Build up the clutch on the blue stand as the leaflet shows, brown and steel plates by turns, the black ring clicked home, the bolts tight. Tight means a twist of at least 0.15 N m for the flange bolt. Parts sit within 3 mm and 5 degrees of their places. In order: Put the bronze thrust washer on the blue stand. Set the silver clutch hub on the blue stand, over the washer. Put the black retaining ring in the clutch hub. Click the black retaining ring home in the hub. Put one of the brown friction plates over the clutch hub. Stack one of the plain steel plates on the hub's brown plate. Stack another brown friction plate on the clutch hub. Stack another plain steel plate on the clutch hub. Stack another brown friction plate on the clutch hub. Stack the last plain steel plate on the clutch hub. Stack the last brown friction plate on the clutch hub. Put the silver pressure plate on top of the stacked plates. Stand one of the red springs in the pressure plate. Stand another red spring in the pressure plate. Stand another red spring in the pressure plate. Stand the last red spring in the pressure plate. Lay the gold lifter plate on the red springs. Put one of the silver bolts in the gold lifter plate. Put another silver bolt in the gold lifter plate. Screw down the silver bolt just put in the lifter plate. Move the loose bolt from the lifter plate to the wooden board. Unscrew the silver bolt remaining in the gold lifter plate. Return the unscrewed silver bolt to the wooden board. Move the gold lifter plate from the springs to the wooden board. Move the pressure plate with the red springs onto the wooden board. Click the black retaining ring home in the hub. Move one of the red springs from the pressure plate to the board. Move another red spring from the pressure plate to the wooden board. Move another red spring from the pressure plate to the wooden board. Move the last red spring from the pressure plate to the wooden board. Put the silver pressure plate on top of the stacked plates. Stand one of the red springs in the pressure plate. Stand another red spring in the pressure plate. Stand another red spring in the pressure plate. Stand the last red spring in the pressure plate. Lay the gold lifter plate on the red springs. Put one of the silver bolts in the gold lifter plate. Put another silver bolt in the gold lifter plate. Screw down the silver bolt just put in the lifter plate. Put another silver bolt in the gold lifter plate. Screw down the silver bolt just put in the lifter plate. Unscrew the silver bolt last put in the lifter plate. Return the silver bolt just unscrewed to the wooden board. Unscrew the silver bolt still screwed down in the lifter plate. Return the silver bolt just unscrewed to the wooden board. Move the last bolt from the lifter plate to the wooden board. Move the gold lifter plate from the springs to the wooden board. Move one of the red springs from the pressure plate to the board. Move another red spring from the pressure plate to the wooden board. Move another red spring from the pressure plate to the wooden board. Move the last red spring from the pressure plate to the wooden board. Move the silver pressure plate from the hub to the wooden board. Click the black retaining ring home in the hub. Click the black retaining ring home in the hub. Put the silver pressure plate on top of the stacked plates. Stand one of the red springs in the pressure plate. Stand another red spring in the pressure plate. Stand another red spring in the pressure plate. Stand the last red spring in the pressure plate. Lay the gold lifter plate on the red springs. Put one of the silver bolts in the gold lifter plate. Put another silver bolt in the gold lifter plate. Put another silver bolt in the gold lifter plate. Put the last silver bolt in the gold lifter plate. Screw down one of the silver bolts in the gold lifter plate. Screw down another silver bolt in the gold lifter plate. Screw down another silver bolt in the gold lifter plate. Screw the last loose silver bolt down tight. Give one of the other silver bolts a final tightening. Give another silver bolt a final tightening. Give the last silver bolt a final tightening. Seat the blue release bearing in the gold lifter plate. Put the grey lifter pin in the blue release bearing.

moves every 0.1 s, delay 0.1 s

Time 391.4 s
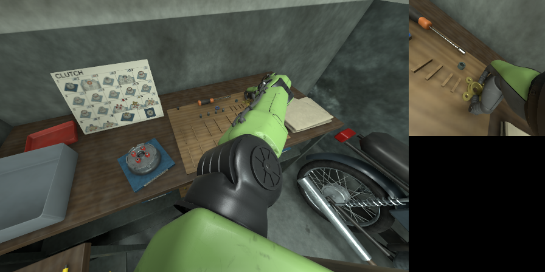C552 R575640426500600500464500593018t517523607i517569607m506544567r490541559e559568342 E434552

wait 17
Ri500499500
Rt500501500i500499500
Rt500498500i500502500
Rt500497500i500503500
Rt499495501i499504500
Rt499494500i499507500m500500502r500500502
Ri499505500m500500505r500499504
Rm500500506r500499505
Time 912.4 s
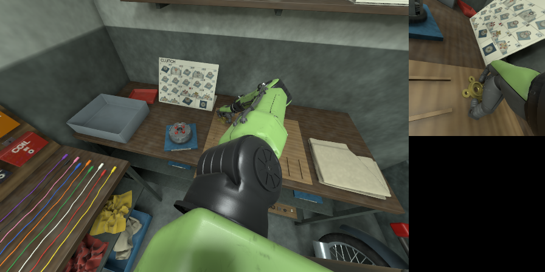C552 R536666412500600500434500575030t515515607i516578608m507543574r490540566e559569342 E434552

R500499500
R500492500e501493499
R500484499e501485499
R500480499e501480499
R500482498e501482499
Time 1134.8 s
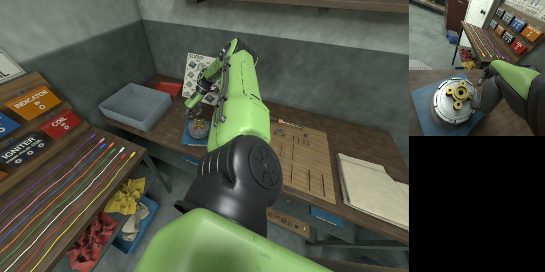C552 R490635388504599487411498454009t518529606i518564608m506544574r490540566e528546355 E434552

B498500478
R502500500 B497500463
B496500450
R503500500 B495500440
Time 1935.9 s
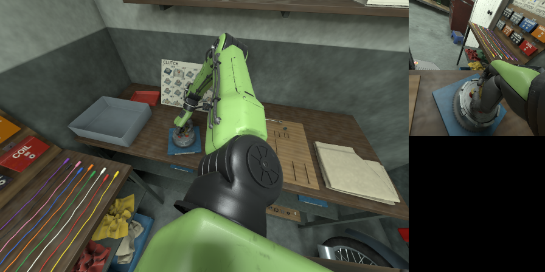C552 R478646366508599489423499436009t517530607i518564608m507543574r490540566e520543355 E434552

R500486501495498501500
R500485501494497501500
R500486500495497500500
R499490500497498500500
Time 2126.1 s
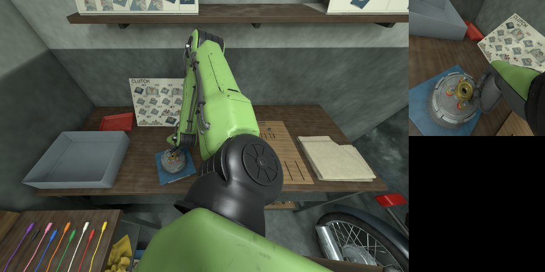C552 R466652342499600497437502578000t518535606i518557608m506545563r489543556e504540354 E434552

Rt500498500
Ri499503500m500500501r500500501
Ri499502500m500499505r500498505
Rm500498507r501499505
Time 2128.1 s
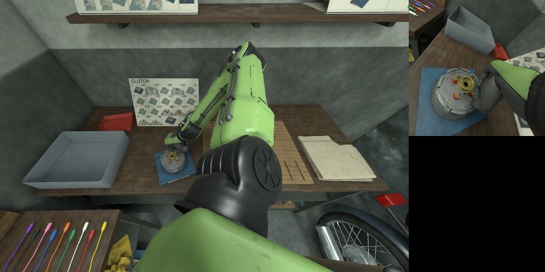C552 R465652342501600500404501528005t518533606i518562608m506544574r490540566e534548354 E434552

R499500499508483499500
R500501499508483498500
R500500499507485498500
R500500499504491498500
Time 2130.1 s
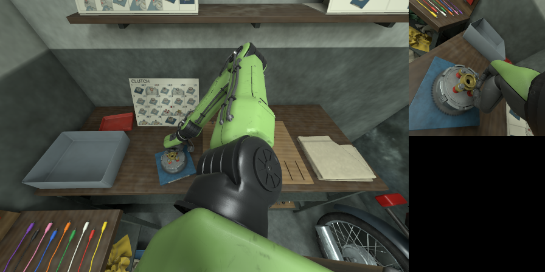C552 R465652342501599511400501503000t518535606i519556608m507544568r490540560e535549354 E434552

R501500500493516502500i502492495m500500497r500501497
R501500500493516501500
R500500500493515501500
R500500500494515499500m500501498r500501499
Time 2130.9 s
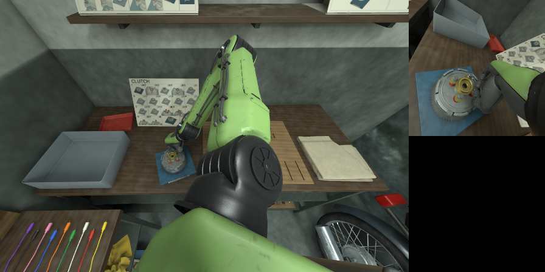C552 R466652342504600495413506548000t518535607i520555608m507545563r490543556e527544355 E434552

R500500499
hold
hold
R500500499500500500500
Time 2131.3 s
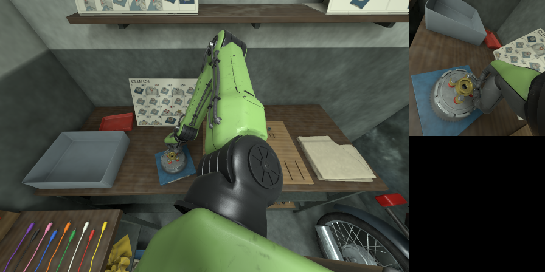C552 R466652342506600495415507553000t518535606i520555608m507545563r490543556e519541355 E434552

hold
hold
R500500499500502500500
R500500499501504500500
R500500499501505500500
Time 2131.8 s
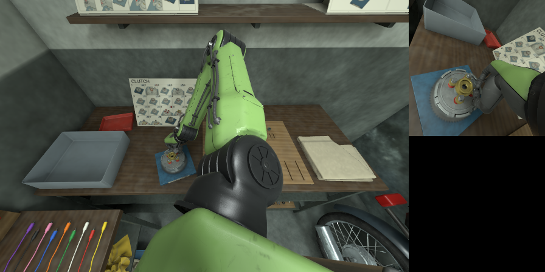C552 R466652342506600495417507555000t518535606i520555608m507545563r490543556e518541355 E434552

R500500499502506500500
R500500499502506500500
R500500499501505500500
Rt501508495i500493496r500501500
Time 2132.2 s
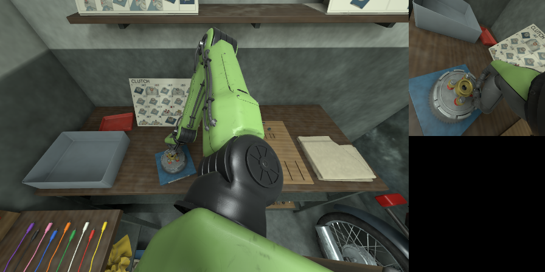C552 R466652342506600497421506561000t518535606i520555608m507545563r490543556e513540355 E434552

hold
hold
hold
hold
R501500500501505501500
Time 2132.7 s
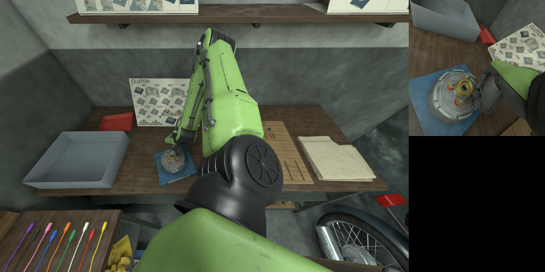C552 R466652342505600497422506562000t518535606i519556608m507545563r490543556e511540355 E434552

R501500500502509501500
R500500499502510502500
R500500499500510503500
R501500500499510504500
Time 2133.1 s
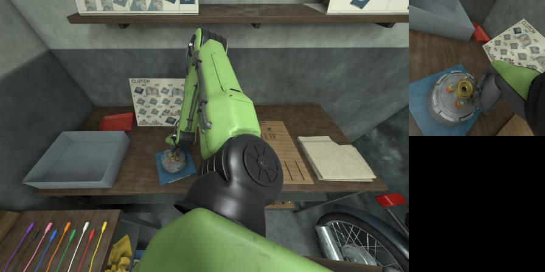C552 R466652342503600498430503572000t517535606i519556608m507545563r490543556e506539354 E434552

R501500500498509504500
R501500500498506502500
R501500499499502501500
R500500499
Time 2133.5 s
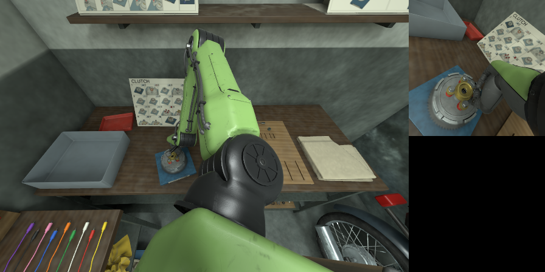C552 R466652342498600495438502579000t517535606i519556608m507545563r490543556e504540354 E434552

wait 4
Rt501504498i501496498
Rt500500501i500499500
Rt500498500i500502500
Rt500497500i500503500
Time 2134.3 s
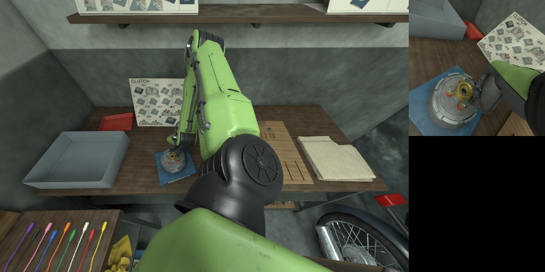C552 R466652342498600495438503578001t517535607i519556608m507545563r490543556e504540354 E434552

Rt500495500i499504500
Rt500495500i499507500m500499503r500499503
Rt500498500m500499506r500498506
Rm500500507r500497507
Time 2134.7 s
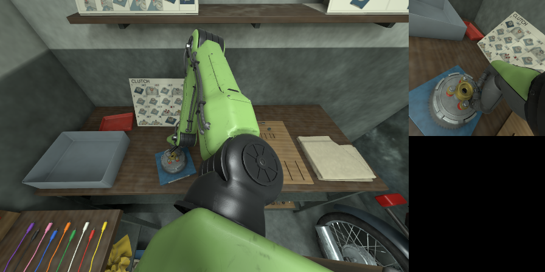C552 R466652342498600495438503578008t517530606i518562608m507544564r490543557e504540354 E434552

Rm500500506r500498506
R500500500m500500506r500499504
hold
Rr500500502
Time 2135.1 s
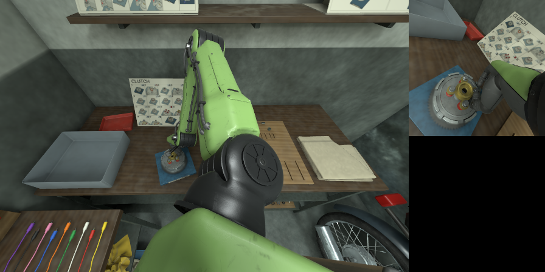C552 R466652342498600495438503578009t517530606i518564608m507544573r490540565e504540354 E434552

Rr500500501
R500498500
R500491500e500492500
R500483500e497483500
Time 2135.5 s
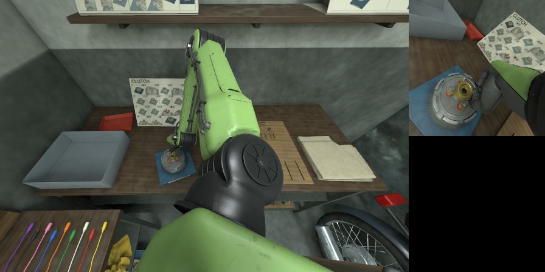C552 R466652342498600495438502578009t517530606i518564608m507544574r490540566e505540354 E434552

R500476500e503478500
R500472500e509478501
R500472500e510477501
R500475500e504478500
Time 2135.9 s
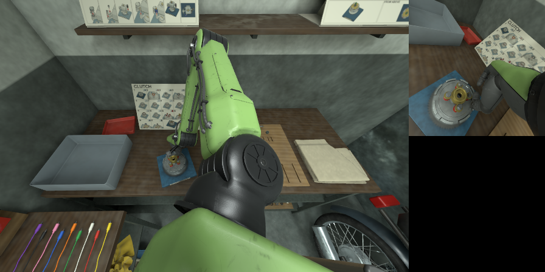C552 R466651342497600496438502578009t517530606i518564608m507544574r490540566e507541355 E434552

R500480500e493478499
R499488500e486483498
Re490493499
hold
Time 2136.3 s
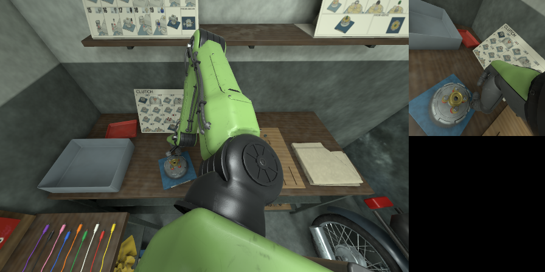C552 R466652342498600495438503578009t517530606i518564608m507544574r490540566e505540355 E434552

hold
hold
hold
B499500504
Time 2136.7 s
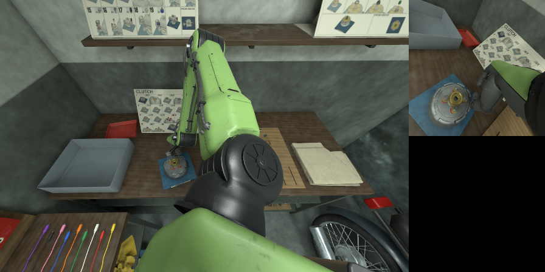C552 R466652342498600495438503578009t517530606i518564608m507544574r490540566e504540354 E434552

B496500516
B491500534
R500500499 B487499550
R499499498 B485499562
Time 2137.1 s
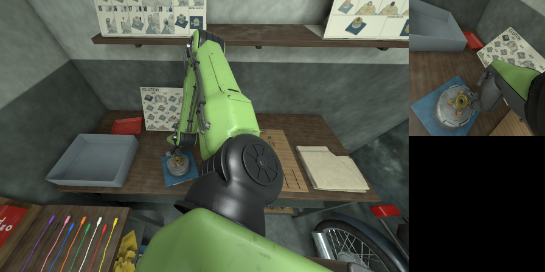C552 R466652342498600495438503578009t517530606i518564608m507544574r490540566e506540354 E434552

B484499567
R499500499 B484499566
B485499560
B487499549
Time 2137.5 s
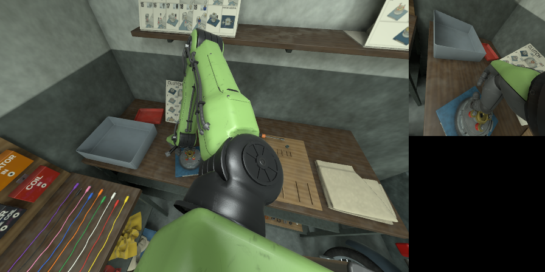C552 R466652342498600495438503578009t517530606i518564608m507544574r490540566e506540355 E434552

B491500534
R501500500 B496500516
R501500501
hold
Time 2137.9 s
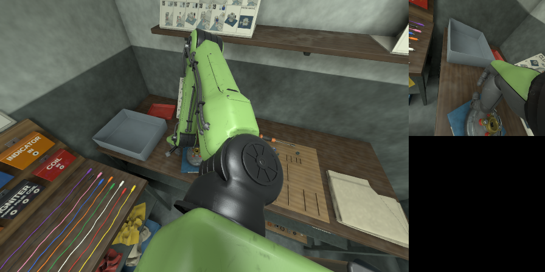C552 R466652342498600495438503578009t517530606i518564608m507544574r490540566e503540355 E434552

hold
hold
hold
hold
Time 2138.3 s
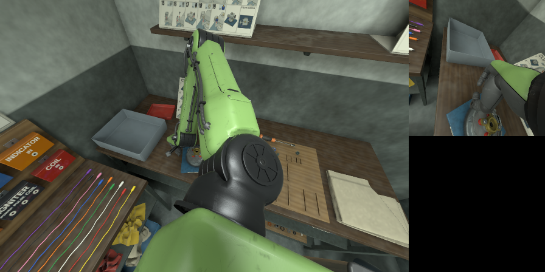C552 R466652342498600495438503578009t517530606i518564608m507544574r490540566e504540354 E434552

hold
R506501503500499499500
R514503506500498499500
R521505508501497498500
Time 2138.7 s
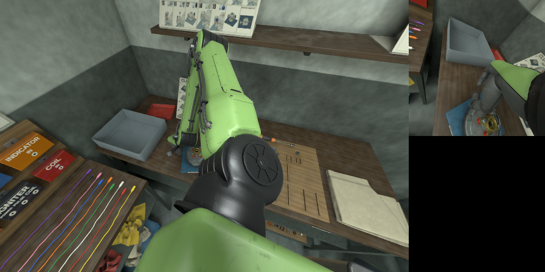C552 R468652343499600495437503578009t517530606i518564608m507544574r490540566e507540355 E434552

R525508508501496498500
R525511508501496498500
R524514506502496498500
R522515505502496498500
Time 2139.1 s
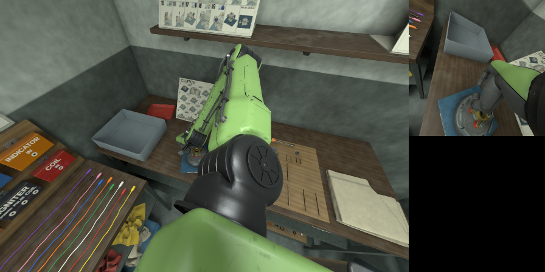C552 R478656347502600497433504574009t517530606i518564608m507544574r490540566e531549354 E434552

R520516504502497498500
R516514503502498499500
R511511502502498499500
R506507501
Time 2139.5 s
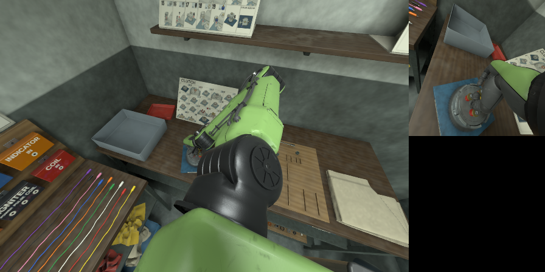C552 R486663348505600500430503572009t517530606i518564608m507544574r490540566e552562347 E434552

R503504500
R501502500
hold
hold
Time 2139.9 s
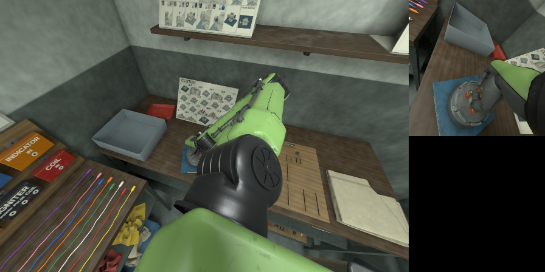C552 R488665349505600501430503571009t517530606i518564608m507544574r490540566e556565345 E434552

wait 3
R500502500e499502501
R500504500e499503500
hold
hold
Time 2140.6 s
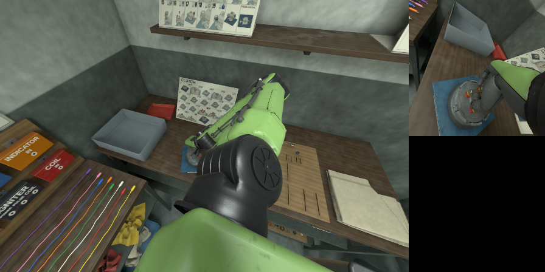C552 R488665349505600500430503571009t517530606i518564608m507544574r490540566e556565345 E434552

hold
hold
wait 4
R500503499500500501500t500501500i500499500
R500506499499500503500
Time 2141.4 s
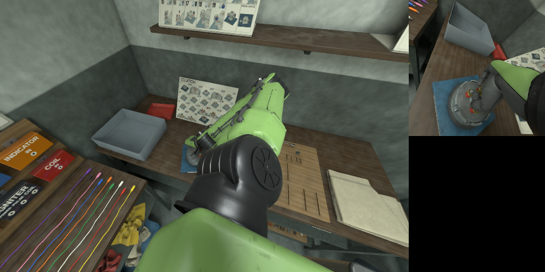C552 R488665349505600500430503571009t517530606i518564608m507544574r490540566e556565345 E434552

R500506500
R500506500500499502500
R499505499
R499503499500500501500
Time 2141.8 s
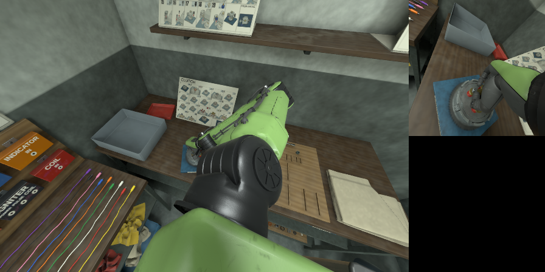C552 R488667349502600500429501571008t517531606i518563608m507544574r490540566e561571340 E434552

hold
hold
hold
R499500500500501500500i500498499
Rt501503499i501496499m500500498r500500498
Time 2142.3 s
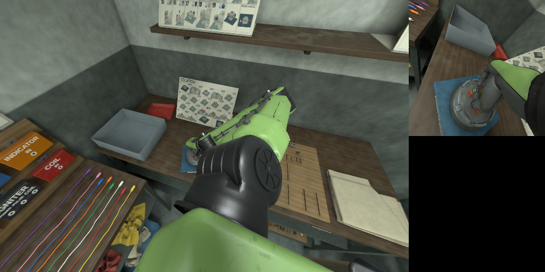C552 R488668348501600500429501571008t517531606i518563608m507544574r490540566e563573339 E434552

R500501500500501500500t500504500i500495500m499500500r500500501
Rt500504500r500500501
R499500500i500496501r500500501
R499499500500500500500t500502500i501495500m500500501
